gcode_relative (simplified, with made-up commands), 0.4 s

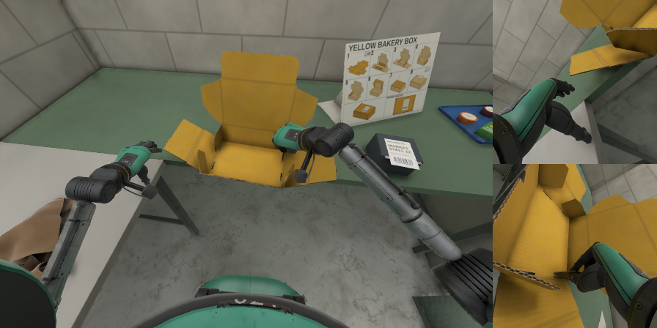R 536 -88 61, 41 -12 -90, 50 86 11, 0, tips 13 40 122, 17 50 125, 6 45 62, -10 43 56, -22 42 51. L 456 341 41, 38 16 -91, -92 12 -37, 96, tips 16 10 124, 21 -104 125, 4 -104 125, -13 -105 121, -28 -103 103. Base. Head 4 46. Camera 126 6 504, 61 5 -79, 7 -100 -1

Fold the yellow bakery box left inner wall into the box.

T2 G91 G1 X0.8 Y-0.8 Z-0.2
